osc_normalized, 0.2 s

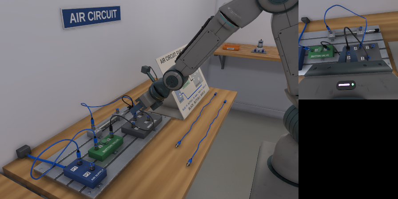R 614 55 122, 72 0 -69, 0 -100 0, 10. Base. Camera 185 715 516, 44 -80 -41, -87 -49 0

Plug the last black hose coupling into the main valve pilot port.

[-0.004, 0.004, -0.065, 0.000, 0.000, 0.000, 0.90, 0.000, 0.000, 0.000]
